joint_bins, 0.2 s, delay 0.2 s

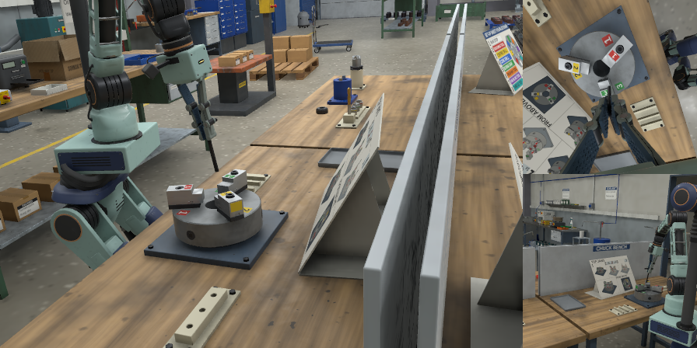R joints 44 17 -5 96 13 65 -119, 400 -326 241, 18 8 -98, -90 42 -13, 7. Torso joints 327. Base. Camera 702 -1385 540, -16 92 -35, 99 14 -7

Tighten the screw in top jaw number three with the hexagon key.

128 127 130 131 130 124 122 0 128 128 128 128
